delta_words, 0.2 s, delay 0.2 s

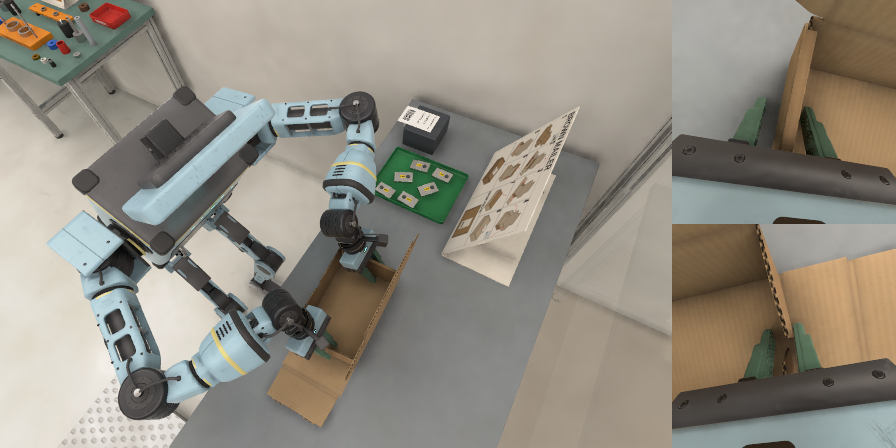R -91 1024 253, 42 89 -19, -46 2 -89, 24. L 35 1021 459, 42 88 -22, -48 2 -88, 42. Base. Camera 1864, -6 86 51, 100 7 0

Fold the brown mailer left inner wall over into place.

R right 2 down 2 near 1 tipaway 0 L right 6 down 16 away 6 tipaway 7 tipright 5 B500500500
